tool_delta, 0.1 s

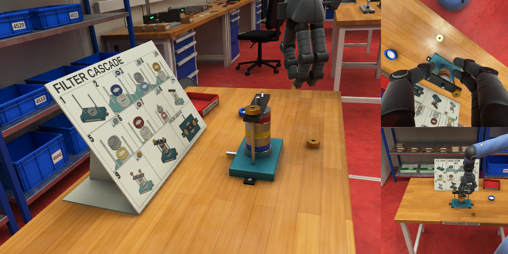R 222 210 703, 1 100 1, 14 1 -99, 37, tips 0 -31 176, 15 29 178, -15 29 178. Base. Camera 1254, -4 41 91, 100 9 0

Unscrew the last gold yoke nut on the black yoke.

R454521495499499540501t500501500i500500500m500500500 B500500500
